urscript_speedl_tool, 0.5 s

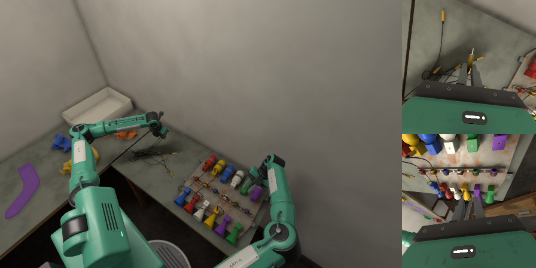R 255 950 452, -49 85 -20, 78 32 -54, 22. L -237 993 832, 14 97 19, 90 -5 -44, 10. Base. Camera 1145, 1 76 66, 100 -1 0

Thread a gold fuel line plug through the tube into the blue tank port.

speedl(in_tool([0.001, 0.000, 0.000, 0.00, 0.00, 0.00]), a=5) # right
rq_move(204) # right
speedl(in_tool([0.062, -0.027, -0.286, -0.12, 0.57, -0.19]), a=5) # left
rq_move(255) # left
set_base([0.000, 0.000, 0.000])
